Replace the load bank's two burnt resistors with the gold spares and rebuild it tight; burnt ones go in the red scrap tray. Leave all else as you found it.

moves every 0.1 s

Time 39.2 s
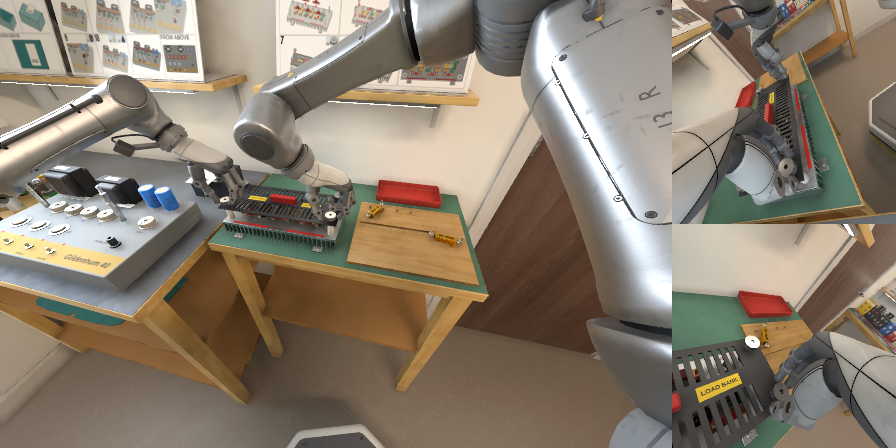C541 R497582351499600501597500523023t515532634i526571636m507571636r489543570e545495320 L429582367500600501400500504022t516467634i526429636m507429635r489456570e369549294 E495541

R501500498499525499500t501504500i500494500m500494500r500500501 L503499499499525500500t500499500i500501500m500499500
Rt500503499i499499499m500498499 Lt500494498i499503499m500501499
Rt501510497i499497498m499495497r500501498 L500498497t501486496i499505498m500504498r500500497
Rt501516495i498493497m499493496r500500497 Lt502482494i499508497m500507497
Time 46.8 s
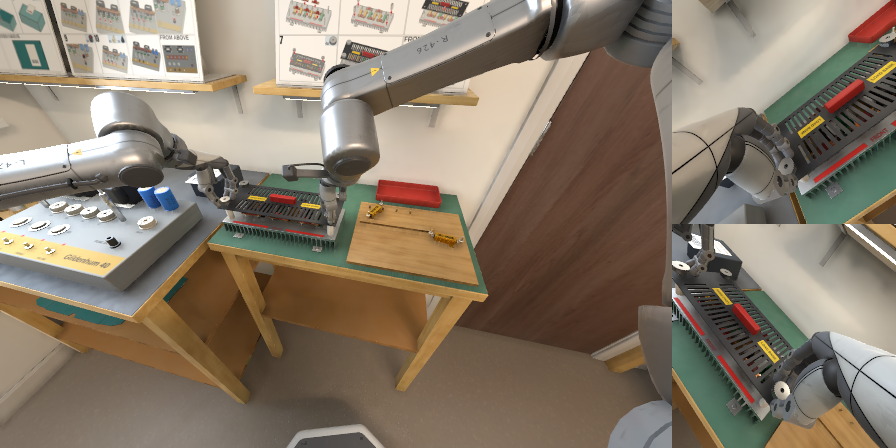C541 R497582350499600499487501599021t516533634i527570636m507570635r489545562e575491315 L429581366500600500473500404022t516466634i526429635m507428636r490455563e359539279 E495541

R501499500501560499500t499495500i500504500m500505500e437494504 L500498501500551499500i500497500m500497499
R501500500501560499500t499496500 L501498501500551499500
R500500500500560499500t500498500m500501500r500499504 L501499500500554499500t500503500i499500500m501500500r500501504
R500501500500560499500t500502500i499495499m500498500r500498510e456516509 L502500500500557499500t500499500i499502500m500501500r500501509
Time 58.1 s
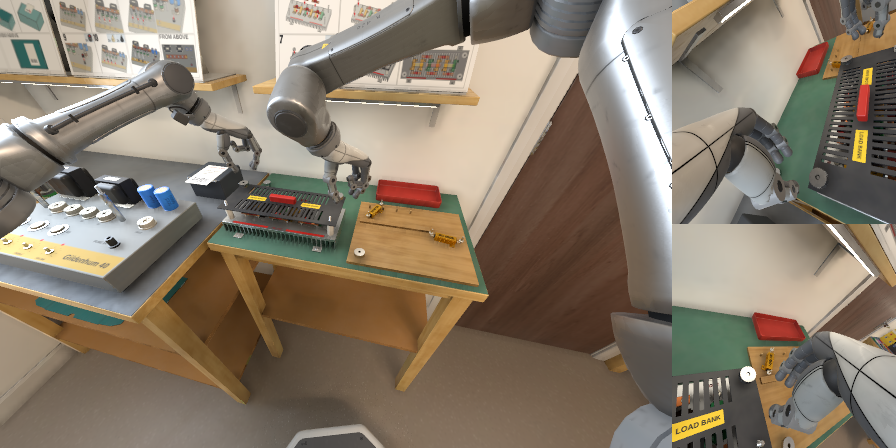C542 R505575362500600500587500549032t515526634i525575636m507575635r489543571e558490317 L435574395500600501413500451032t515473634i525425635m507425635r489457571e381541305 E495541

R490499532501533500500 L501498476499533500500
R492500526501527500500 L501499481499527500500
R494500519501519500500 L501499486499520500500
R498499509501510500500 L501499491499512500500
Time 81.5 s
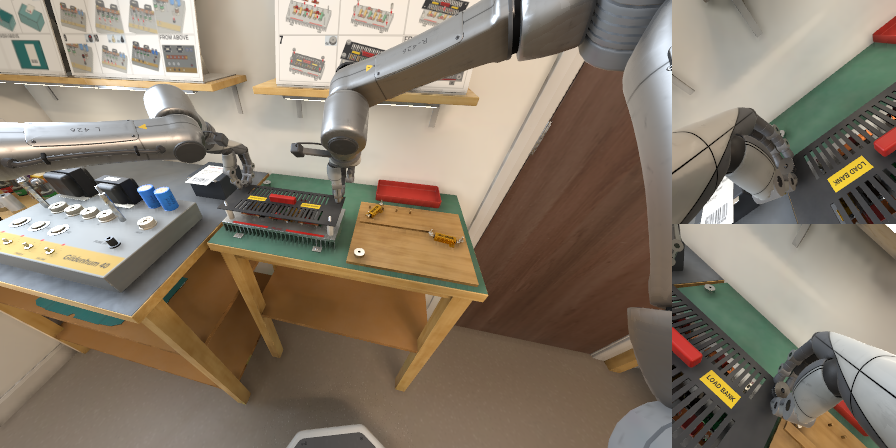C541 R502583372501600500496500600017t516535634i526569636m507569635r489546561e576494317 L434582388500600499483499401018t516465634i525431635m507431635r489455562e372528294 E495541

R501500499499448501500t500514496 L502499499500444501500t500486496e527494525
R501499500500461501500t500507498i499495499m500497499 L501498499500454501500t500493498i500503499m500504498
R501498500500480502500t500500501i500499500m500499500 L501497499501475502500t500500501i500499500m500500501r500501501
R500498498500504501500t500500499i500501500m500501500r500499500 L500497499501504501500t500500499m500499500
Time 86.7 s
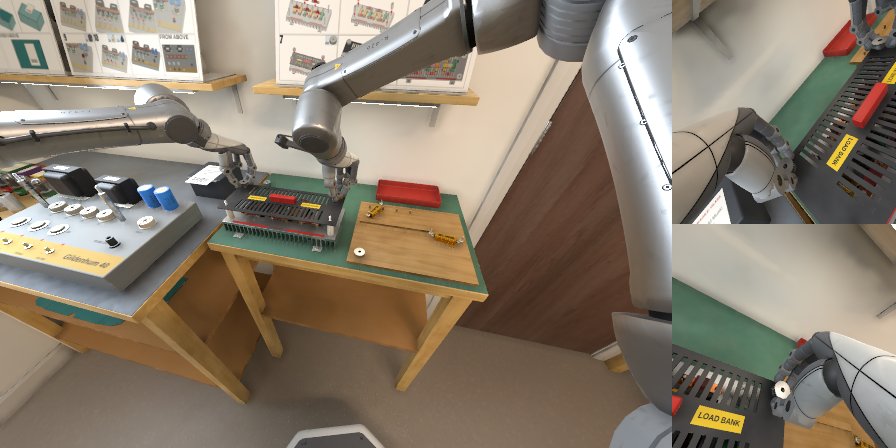C541 R502583372501600500537500593017t516535633i526569635m507569635r489544564e563491317 L434582388500600499449499414017t516465634i526431635m506431635r489456564e372525293 E495541

R502499499500441501500t501514496r500501497 L501499499501451500500t501485495
R502499499500444501500t501514496 L501499499501447501500t500485495r500499498
R502500499500448501500t500514495r500501498 L501499499501444501500t500485495
R501499499500461502500t500507498i499496499m500497499r500501500 L501498499501455501500t500492498i499504499m500505499e526495523
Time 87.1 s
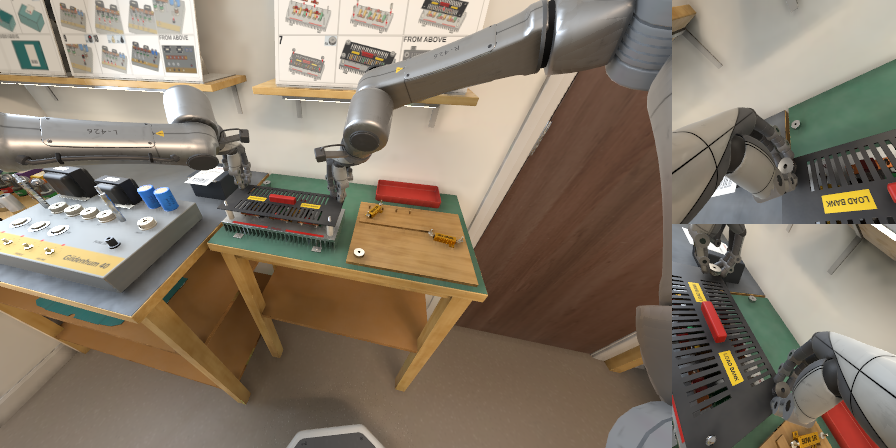C541 R502583372501600500460501591017t516536633i526569636m506569635r489545561e586499317 L434582388501600500519500402017t516465634i526431635m506431635r489455561e377523297 E495541

R501498500500479502500t500499500i500499500m500499500r500500501 L500497499501475501500t500499500i500499500m500500501r500501501
R500497499500504501500i500501500m500501500e496497500 L499497499500504501500t500500499m500499500
R499497498500528500500r500499501e471476496 L498497498499533500500t500500499i500499500
R498497498500545500500t500499500i500501500m500501500 L498497498500551500500i500499500m500499499
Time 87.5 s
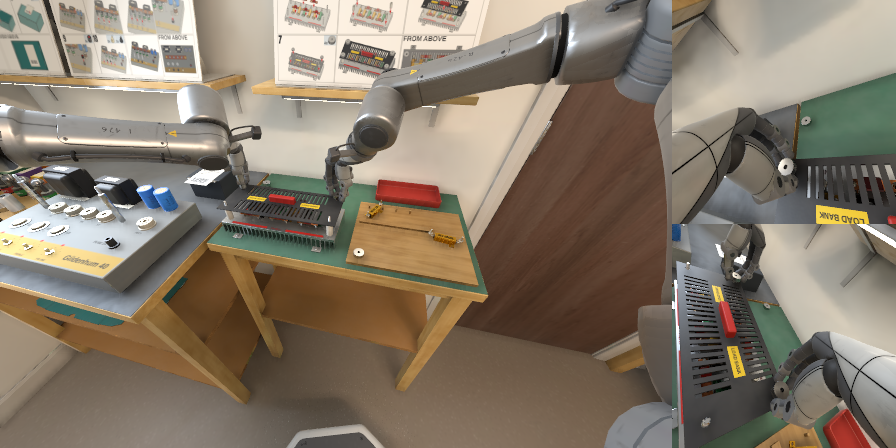C542 R502582372500600500458500591021t516534634i526571636m506571635r489545562e587498317 L434582388500600499521499402021t516467634i526429636m506430636r489456562e377522297 E495541

R498498499500555500500m500501500e440473498 L498497498501555499500t500501500i500499500m500499500e481506484
R500499500500558500500t500498500i500502500m500502500 L500498500500552499500t499504501i500497500m500496500
R501499500501559499500m500502499 L501498500500547499500
R501499500501560499500 L501499500501545499500t500502500i500498499
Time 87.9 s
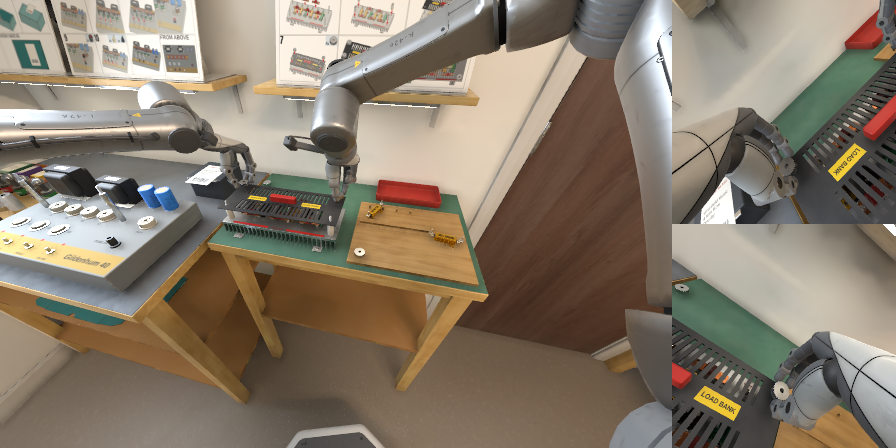C541 R502582372498600500535501594024t516532634i526573636m506573635r489545562e565490317 L434581388499600499450499413027t515469634i526426636m506426636r489456562e373524293 E495541

R500500500500560498500t500498500m500499500r500499503e440511508 L500500500501546499500t500502500i500501500m500501500r500500504
R499501500499559499500t500501501i499494500m501497501r500499509 L501500500500549499500t501496500i499506500m501504500r500501509
R499502499500559499500t500503501i499493500m501496501 L502500500499553499500i499505500m501505500
R501502499500546499500i500493499m501495500 L503500500500544499500i500502500m500506500r500500505
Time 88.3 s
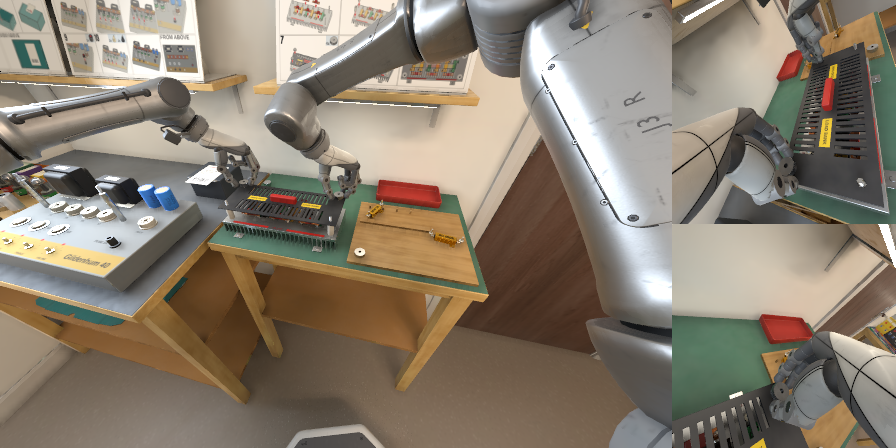C541 R502582373499600501593500536022t515532634i526570636m507571636r489544570e545496320 L434582389500600500407500464023t516467634i526428636m507428636r489457570e378533301 E495541

R501501498499524499500t501505500i500498499m500494500 L503500499500524499500t501496500m500500499
Rt500504499i499496499m500498499 L502498497t500497499i500503499m500501499
R500499497500501500500t501511497i499494499m500496498r500500498 Lt501490497i499506498m500503498r500500498
Rt502516494i498489497m499493496r500500497 Lt501485495i499509498m500508498r500500497
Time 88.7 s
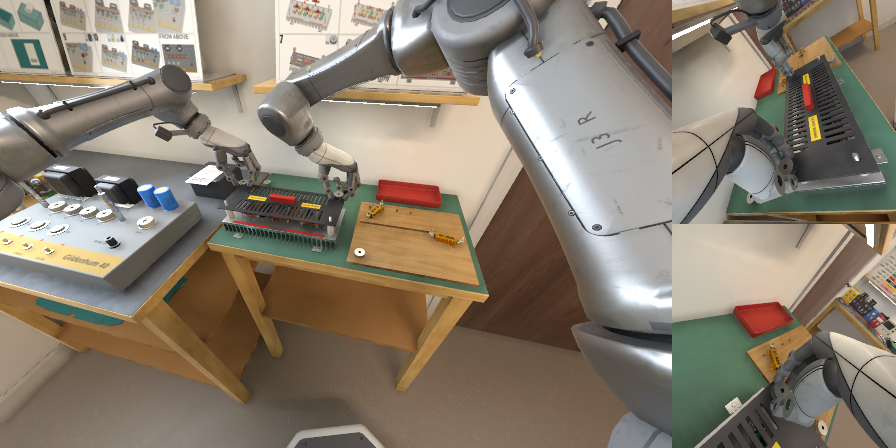C542 R502582372501600500599499515019t516533635i526569636m507569636r489544571e541499321 L434582388501600501401501485020t516466634i526430635m507430635r489457571e381535304 E495541

R501499498500488501500t501517494i498488496m499492496r500500497 L501499499499488501500t501484495m500509497r500500497e496494494
R501499498500466501500t501516495r500500497 L501498498500466501500t501484495r500500497
R501498497500448500500t501516495r500500497e528479490 L501498497500452501500t501484495r500500497
R501498497500442500500t501516495m500494498r500500497 L501499497501451500500t501484495i498508498r500500497
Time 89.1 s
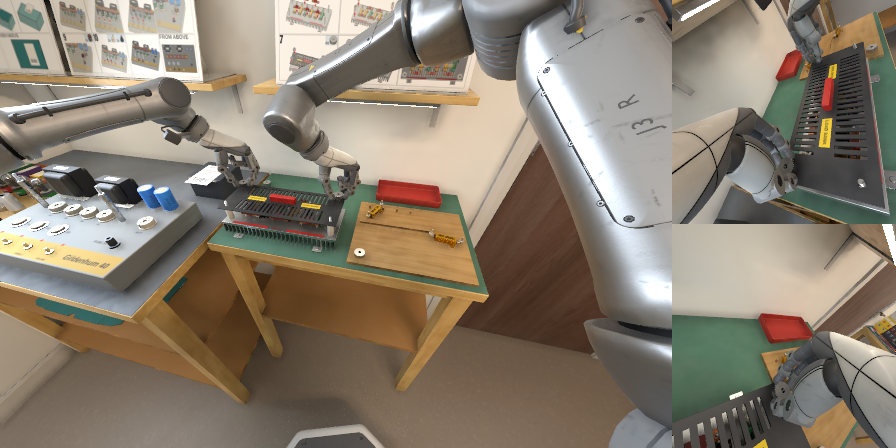C542 R502583372500600500584500553017t516535634i526568636m506568635r489544566e547494319 L434582388499600499415499448017t516464634i526431636m507431635r489457567e376530298 E495541

R502499498500441500500t501516495r500501497 L502499498501454500500t501485495r500500497
R502499498500441501500t501516495r500501497e554495496 L502499498501456500500t501485495r500499497e498480490
R502499498500441501500t501516495r500501497 L502499498501455500500t501485495r500499497
R502499498500441501500t501516495r500501497 L502499499501452500500t501485495
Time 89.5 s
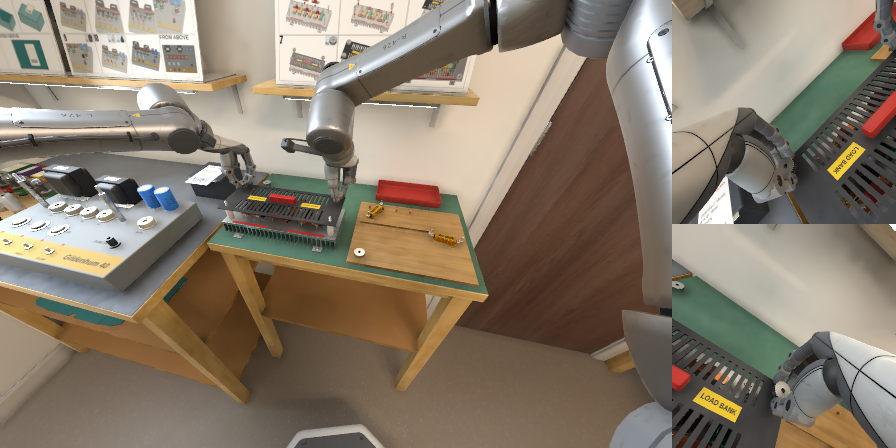C541 R502583372500600500527500596017t516535634i526568636m506569635r489545563e568490316 L434582388500600499455499411017t516464634i526431636m507431635r489456563e373521292 E495541

R502499499500443501500t501516495m500493497 L502499499501448500500t501485495r500499498
R501499498500447501500t501515495r500501499 L501499499501445501500t501485495i498508497e525493522
R501499499500461501500t500508498i499494499m500496499 L501498499501455501500t500492498i499504499m500504499
R501498499500480501500t500499500i500501500m500499500r500499501 L501497499500476501500t500499500i500500501m500500501r500501501
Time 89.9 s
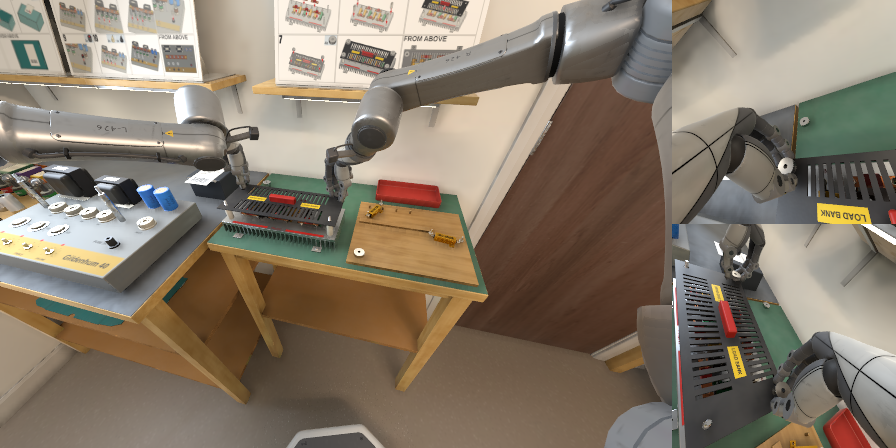C542 R502583372501600500453501588017t516535634i526568636m506569635r489546560e589501317 L435582388501600500526500404018t516465634i526431635m507431635r489455561e380519298 E495541

R500497498500503501500m500501500r500499501e496497500 L499497499500504501500t500501500i500499500m500499500
R499497498500527501500 L498497499500533501500i500499500
R498497498500545500500t500500499i500501500m500501500 L498497498500550500500m500499499
R498498499500555499500t500499500m500501500 L498498498500554499500t500500499i500499500
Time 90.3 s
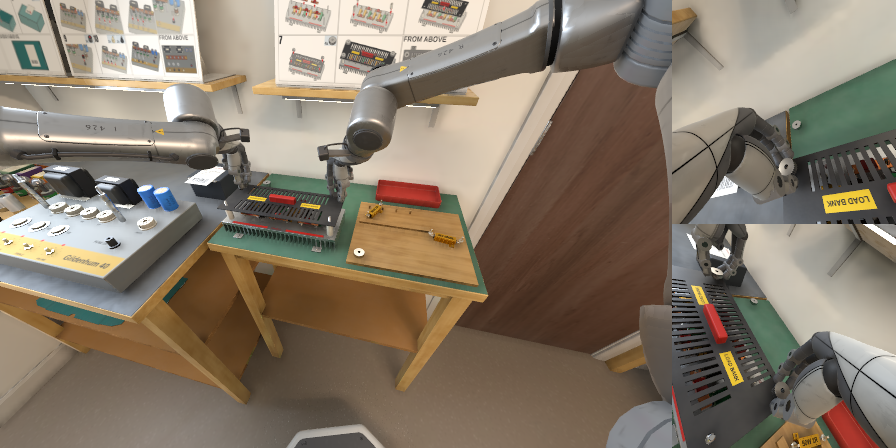C542 R502582372499600499466500594021t516533634i527570636m506571636r489545561e582494316 L434582388499600500509500400022t516467634i526429636m507429636r489456562e375520294 E495541

R500499500501558499500t499496500i500504499m500503499e434482501 L499498500500551499500t500503500i500497500m500497500
R501499500501560499500 L500499500500547499500i500497499m500497500
R501499500501560499500i500503500 L501499500501544499500m500497500
R500500500500560499500t500498500i499501500m500499500r500499505e442512508 L501499500501544499500t500502500i500500499m500500499r500500504
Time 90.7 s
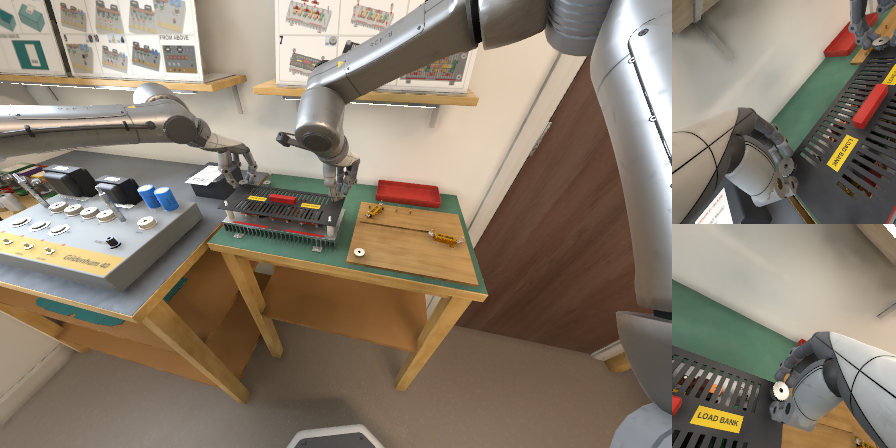C541 R502582372499600500545500589028t515530634i527574635m506574635r489545561e558490317 L434582388500600500443499418027t515469634i526426636m507426635r489456562e373524293 E495541

R500501500500559499500t500503500i499496500m501497500r500498510 L501500500500548500500t500497500i499505500m500504500r500501509
R500501500500559499500i499494500m501496501 L502501500499553500500i499504500
R500502499499546499500t501504500m500496500 L503501499499544499500i500504500m500504500r500500505e529521532
R501501499499524500500t500503500m500495500 L503500499499524499500t500497500i500499500m500505500
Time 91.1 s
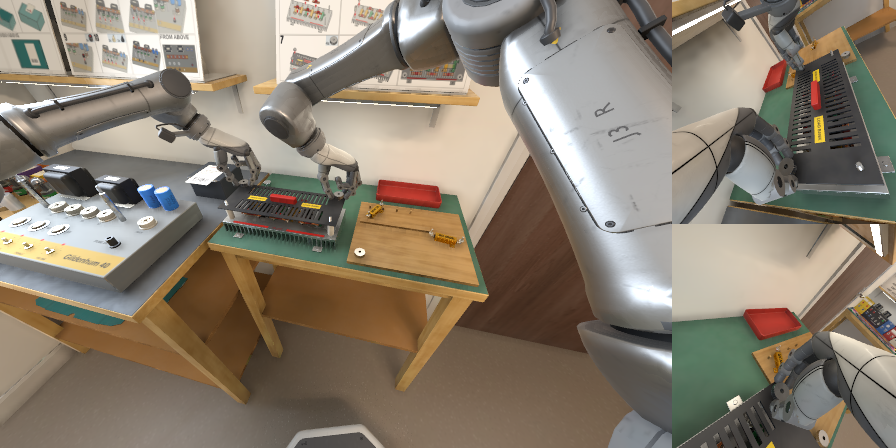C541 R502582373500600501596500527022t516532634i526570636m507571635r489543571e542498321 L434582389500600501404500473022t516467634i526429635m507429635r489457570e381533303 E495541

Rt500499500m500499500 Lt500501500i500499500m500505500
Rt500505499i500496499m500497499r500500499 Lm500502500
Rt501512497i499493498m500494498r500500497 Lt501494498i500504499m500502498r500500499
R500500499t501516495i498490497m500492497 Lt501486496i499507498m500505497r500500497
